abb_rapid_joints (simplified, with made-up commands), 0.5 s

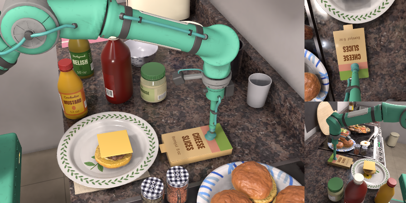R joints 4 35 12 65 -22 78 -27, 727 -49 11, 5 0 -100, 0 100 0, 40. Torso joints 506. Camera 415 -636 704, 18 74 -65, 97 -26 -2
MoveAbsJ [4.3,34.7,11.7,64.8,-21.9,78.2,-26.5], v10, fine, tool0;
g_MoveTo 40.0;
Set_torso [505.5];

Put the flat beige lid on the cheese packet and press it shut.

MoveAbsJ [4.4,29.7,15.3,70.4,-17.6,66.6,-22.4], v50, fine, tool0;
Set_torso [504.7];
